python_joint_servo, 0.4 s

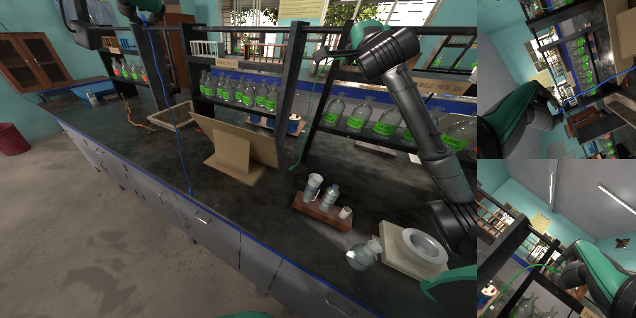R joints 47 49 -14 113 1 -71 41, 586 -393 496, 73 -39 -56, 52 -22 82, 0, tips 14 36 124, 16 57 125, 7 45 63, -11 43 56, -22 42 51. L joints 87 33 -42 101 47 -76 -45, 586 128 572, 88 32 -34, -34 94 0, 1, tips 15 -35 124, 16 -58 125, 7 -45 64, -10 -42 57, -22 -42 52. Torso joints 368. Base. Head -8 38. Camera 96 -12 557, 77 -11 -63, -14 -99 0
right.servo_j([0.829, 0.858, -0.250, 1.979, 0.011, -1.233, 0.710])
right.gripper.move(0.000)
right.move_thumb(0.014, 0.036, 0.124)
right.move_index(0.016, 0.057, 0.125)
right.move_middle(0.007, 0.045, 0.063)
right.move_ring(-0.011, 0.043, 0.056)
right.move_little(-0.022, 0.042, 0.051)
left.servo_j([1.521, 0.583, -0.726, 1.759, 0.826, -1.330, -0.778])
left.gripper.move(0.001)
left.move_thumb(0.015, -0.035, 0.124)
left.move_index(0.016, -0.058, 0.125)
left.move_middle(0.007, -0.045, 0.064)
left.move_ring(-0.010, -0.042, 0.057)
left.move_little(-0.022, -0.042, 0.052)
torso.move(0.368)
base.move(0.000, 0.000, 0.000)
head.move(-0.139, 0.662)

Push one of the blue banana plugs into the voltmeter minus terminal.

right.servo_j([0.828, 0.787, -0.328, 2.064, -0.150, -1.247, 0.760])
right.move_thumb(0.017, 0.051, 0.119)
right.move_index(0.018, 0.042, 0.119)
right.move_ring(-0.010, 0.043, 0.056)
right.move_little(-0.021, 0.041, 0.052)
left.servo_j([1.520, 0.584, -0.726, 1.760, 0.825, -1.330, -0.778])
left.gripper.move(0.000)
left.move_thumb(0.016, -0.042, 0.122)
left.move_index(0.017, -0.051, 0.123)
left.move_middle(0.007, -0.045, 0.063)
left.move_little(-0.021, -0.041, 0.051)
